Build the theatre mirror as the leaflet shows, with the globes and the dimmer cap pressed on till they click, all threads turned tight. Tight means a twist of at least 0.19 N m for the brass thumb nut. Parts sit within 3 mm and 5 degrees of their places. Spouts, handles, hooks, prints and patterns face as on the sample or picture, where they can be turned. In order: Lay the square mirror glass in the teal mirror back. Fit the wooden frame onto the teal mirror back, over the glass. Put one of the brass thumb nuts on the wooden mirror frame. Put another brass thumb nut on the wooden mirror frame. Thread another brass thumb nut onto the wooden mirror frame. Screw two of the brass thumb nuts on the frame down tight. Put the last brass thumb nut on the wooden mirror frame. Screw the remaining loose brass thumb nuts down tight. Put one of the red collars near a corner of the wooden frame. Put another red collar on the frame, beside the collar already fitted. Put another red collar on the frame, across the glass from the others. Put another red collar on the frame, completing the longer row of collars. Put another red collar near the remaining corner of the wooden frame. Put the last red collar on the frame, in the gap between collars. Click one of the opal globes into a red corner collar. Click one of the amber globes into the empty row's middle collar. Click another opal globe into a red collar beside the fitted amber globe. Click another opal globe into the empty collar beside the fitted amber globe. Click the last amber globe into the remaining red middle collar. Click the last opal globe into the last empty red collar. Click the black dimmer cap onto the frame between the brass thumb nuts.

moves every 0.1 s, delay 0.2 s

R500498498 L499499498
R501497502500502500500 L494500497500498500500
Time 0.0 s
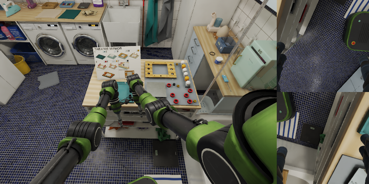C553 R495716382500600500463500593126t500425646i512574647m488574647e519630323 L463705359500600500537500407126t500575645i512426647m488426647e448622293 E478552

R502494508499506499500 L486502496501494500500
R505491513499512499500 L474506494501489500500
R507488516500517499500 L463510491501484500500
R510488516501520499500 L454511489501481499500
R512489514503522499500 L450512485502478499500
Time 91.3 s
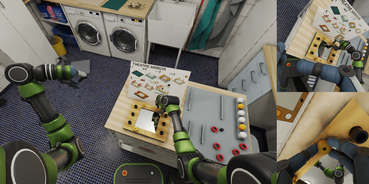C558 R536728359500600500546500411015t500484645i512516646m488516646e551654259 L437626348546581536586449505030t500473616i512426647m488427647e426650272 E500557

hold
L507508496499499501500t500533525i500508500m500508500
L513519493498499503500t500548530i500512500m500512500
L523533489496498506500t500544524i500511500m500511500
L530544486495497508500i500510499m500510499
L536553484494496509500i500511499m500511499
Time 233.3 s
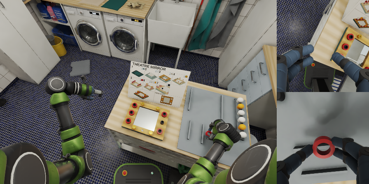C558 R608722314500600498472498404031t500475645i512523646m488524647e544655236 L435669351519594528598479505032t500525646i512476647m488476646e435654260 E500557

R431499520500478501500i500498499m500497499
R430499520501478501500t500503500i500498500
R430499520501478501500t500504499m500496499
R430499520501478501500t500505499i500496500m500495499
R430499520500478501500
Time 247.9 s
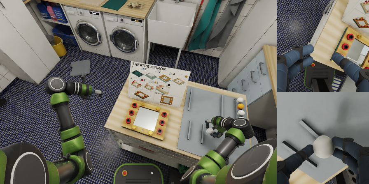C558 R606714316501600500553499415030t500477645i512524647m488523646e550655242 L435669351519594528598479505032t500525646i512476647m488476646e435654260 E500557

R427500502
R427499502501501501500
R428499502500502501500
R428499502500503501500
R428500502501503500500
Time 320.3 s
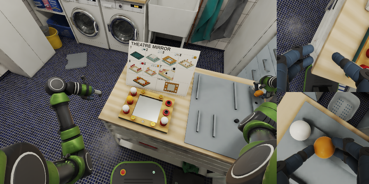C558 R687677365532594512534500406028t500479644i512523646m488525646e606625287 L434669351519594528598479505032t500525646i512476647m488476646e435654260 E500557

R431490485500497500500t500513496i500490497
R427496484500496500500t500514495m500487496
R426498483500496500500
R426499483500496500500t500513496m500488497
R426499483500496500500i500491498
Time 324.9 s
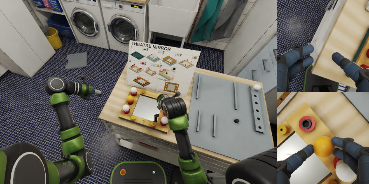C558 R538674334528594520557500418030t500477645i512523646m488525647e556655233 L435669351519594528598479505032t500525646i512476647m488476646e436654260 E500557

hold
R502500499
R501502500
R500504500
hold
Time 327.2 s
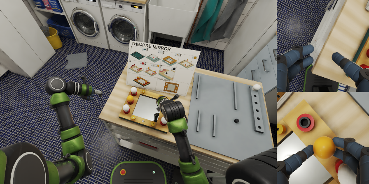C558 R538678335529593522557502418029t500478643i512524645m488523646e557654231 L435669352519594529598479505032t500525646i512476647m488476646e436654261 E500557

Rt500523492
R501509497
R501504497
R501501498
R501500498
R501497498t500521492m500481494
R501495498
Rt500519493i500483495m500483494
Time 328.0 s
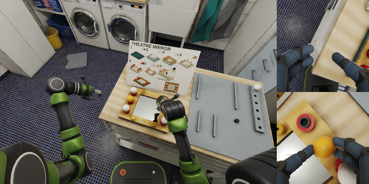C558 R538678335528594520557501418029t500479643i512524646m488524647e557654231 L435669352519594528598479505032t500525646i512476647m488476646e436654261 E500557

Rt500518494i500485496m500484495
Rt500516495i500486496m500486495
Rt500515495i500487496
Rt500514496i500488497m500488496
Rt500513496i500489497
Rt500510497i500492498m500492497
Rt500504499i500497499m500497499
Rt500499500i500501500m500501500
Rt500498500i500502500m500502500
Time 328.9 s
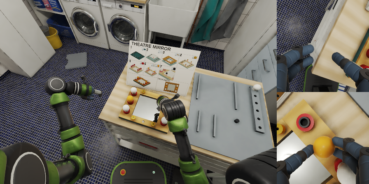C558 R538677334528594520557500418030t500477644i512524646m488524647e556654231 L435669351519594528598479505032t500525646i512476647m488476646e436654260 E500557

Rt500497500i500503500m500503500
Rt500496500i500505500m500504500
Rt500493500i500507500m500508499
Rt500493500m500506499
hold
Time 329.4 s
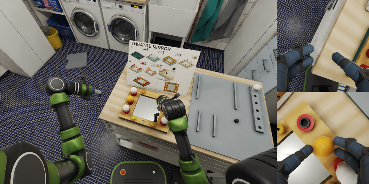C558 R538676334528594520557500418041t500472645i512529646m488530647e556655232 L435669351519594528598479505032t500525646i512476647m488476646e436654260 E500557

Rt500497501m500501500
hold
R501499499
R501497499
R501488499
R505480500
R520477505501501499500
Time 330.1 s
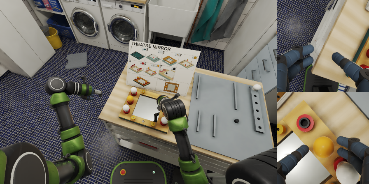C558 R538676334528594519557500418050t500466646i512532646m488533647e556655232 L435669351519594528598479505032t500525646i512476647m488476646e436654260 E500557

R539481510501502499500
R555488515502503498500
R564494517502503497500
R568498519502503496500
R569499519502503496500
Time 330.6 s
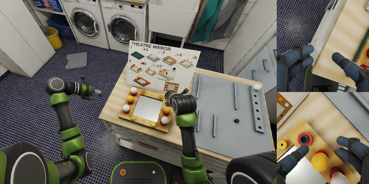C558 R553669338530593520555500417050t500466646i512532646m488533647e553655235 L435669351519594528598479505032t500525646i512476647m488476646e436654260 E500557

R569499519503503496500
R569499519503504496500
R569499518503504496500
R569499518502504496500
R570500518502503496500
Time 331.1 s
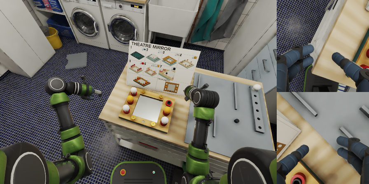C558 R580669347535591522551500414050t500466646i512532646m488533647e552655243 L435669351519594528598479505032t500525646i512476647m488476646e436654260 E500557

R570500519502503496500
R569500519502503496500
R569499519502504496500
R568499518502504496500
R569499518502504496500
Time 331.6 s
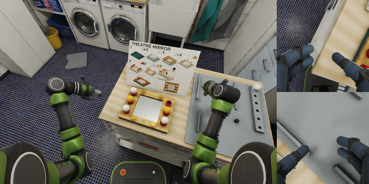C558 R607669354541589522548500412050t500466646i512532646m488533647e558655256 L435669351519594528598479505032t500525646i512476647m488476646e435654260 E500557

R569499518502503496500
R569499518502503496500
R569499518502503496500
R569499518502504496500
R569499519502504496500
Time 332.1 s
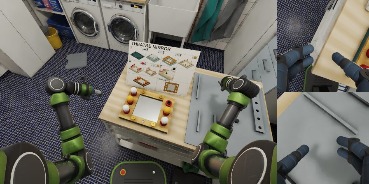C558 R635669362546586522543500410050t500466646i512532646m488533647e569651268 L435669351519594528598479505032t500525646i512476647m488476646e435654260 E500557

R568499519502504496500
R568499519502503496500
R568498519502503496500
R568498518502503496500
R568498518502503496500
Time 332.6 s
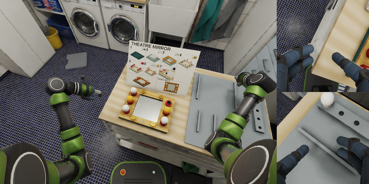C558 R662669370551583521539500408050t500466646i512532646m488533647e584642279 L435669351519594528598479505032t500525646i512476647m488476646e435654260 E500557

R565499518502503496500
R561501517502503496500
R547505513
R533508508501502498500
R517507504
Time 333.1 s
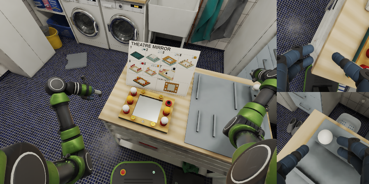C558 R688670377556580521535500406050t500466646i512532646m488533647e600628289 L434669351519594528598479505032t500525646i512476647m488476646e435654260 E500557

hold
R501501500
hold
hold
hold
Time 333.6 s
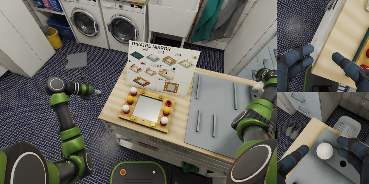C558 R692672379557580521534500406050t500466646i512532646m488533647e603624292 L434669351519594528598479505032t500525646i512476647m488476646e435654260 E500557

hold
R499498499
R499497499
R498497499
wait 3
R499504499
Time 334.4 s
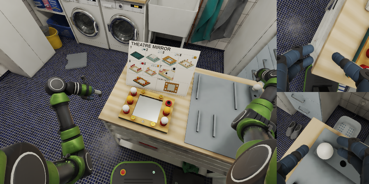C558 R692672379557580521534500406050t500466646i512532646m488533647e603624292 L434669351519594528598479505032t500525646i512476647m488476646e435654260 E500557

R498511498
R498519498
R498524498
R498523498
R498518499
R499511499
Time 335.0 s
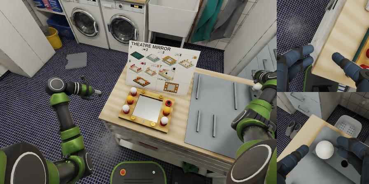C558 R692678378557580521534500406050t500466646i512532646m488533647e604624292 L434669351519594528598479505032t500525646i512476647m488476646e435654260 E500557

hold
hold
hold
hold
Rt500504500i500496500m500496500
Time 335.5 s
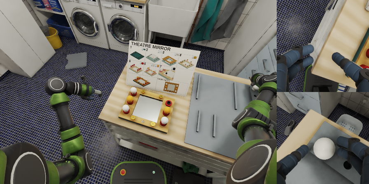C558 R692682378557580521534500406050t500466646i512532646m488533647e604623292 L434669351519594528598479505032t500525646i512476647m488476646e435654260 E500557

Rt500507500i500494500m500493500
Rt500511498i500492499m500492499
Rt500503500i500498500m500497500
Rt500504500i500496500m500495500
Rt500503500i500498500m500497500
Rt500518494i500487497m500486496
